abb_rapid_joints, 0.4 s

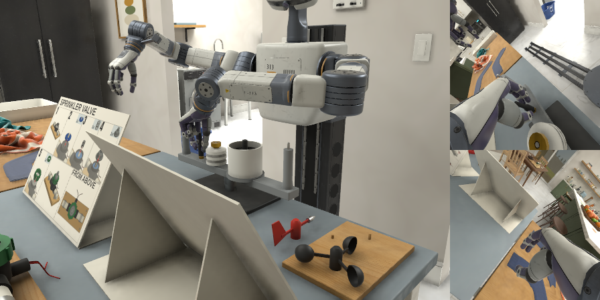R joints 123 78 -102 108 -91 72 -158, 520 -376 253, 0 0 -100, 98 18 0, 37, tips 15 21 124, 24 73 125, 7 73 125, -10 40 66, -22 39 59. L joints 87 30 -86 98 109 -61 -36, 482 -12 113, -1 0 -100, 15 99 0, 17, tips 15 -31 125, 24 -63 125, 6 -63 124, -10 -41 56, -22 -41 51. Torso joints 605. Camera 1124 820 417, -63 -72 -29, -74 67 -3
T_ROB_R: MoveAbsJ [122.7,77.6,-102.0,108.3,-90.6,72.2,-158.2], vmax, fine, tool0;
T_ROB_R: g_MoveTo 37.5;
T_ROB_R: Set_thumb [15.0,20.6,124.1];
T_ROB_R: Set_index [23.6,72.8,125.4];
T_ROB_R: Set_middle [6.7,73.2,125.2];
T_ROB_R: Set_ring [-9.6,40.3,65.6];
T_ROB_R: Set_little [-21.5,39.4,59.1];
T_ROB_L: MoveAbsJ [87.5,30.0,-86.4,98.0,109.0,-61.3,-35.6], vmax, fine, tool0;
T_ROB_L: g_MoveTo 17.4;
T_ROB_L: Set_thumb [15.3,-30.5,124.7];
T_ROB_L: Set_index [23.6,-62.6,124.5];
T_ROB_L: Set_middle [6.4,-63.3,124.3];
T_ROB_L: Set_ring [-9.8,-40.8,56.4];
T_ROB_L: Set_little [-22.3,-41.1,51.0];
Set_torso [605.2];

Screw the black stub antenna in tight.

T_ROB_R: MoveAbsJ [122.8,77.5,-102.0,108.3,-90.6,72.3,-158.1], vmax, fine, tool0;
T_ROB_R: Set_thumb [14.4,20.0,124.2];
T_ROB_R: Set_index [24.4,73.5,125.4];
T_ROB_R: Set_ring [-9.6,41.1,65.6];
T_ROB_R: Set_little [-21.3,39.4,59.1];
T_ROB_L: MoveAbsJ [95.8,33.6,-96.2,113.7,77.1,-51.2,27.8], vmax, fine, tool0;
T_ROB_L: g_MoveTo 20.9;
T_ROB_L: Set_thumb [15.3,-28.3,124.7];
T_ROB_L: Set_index [23.3,-64.4,125.5];
T_ROB_L: Set_middle [6.4,-64.6,125.3];
T_ROB_L: Set_ring [-9.8,-40.2,62.3];
T_ROB_L: Set_little [-21.7,-39.9,55.7];
